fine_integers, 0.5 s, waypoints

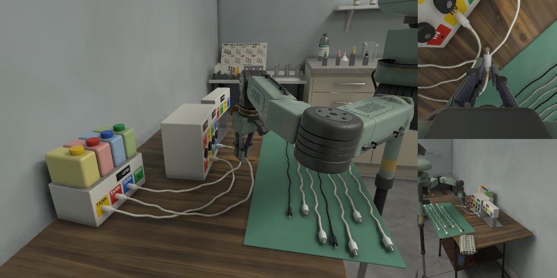R 580 -198 836, 8 -19 -98, -90 -43 1, 15. Base. Camera 759 629 1229, -8 -92 -37, -99 10 -4
57975,-19843,83579,25508,-16068,2551,1455,0,0,0

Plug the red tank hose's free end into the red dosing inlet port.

60729,-18491,83251,28723,-10282,3004,0,17,-2,-2
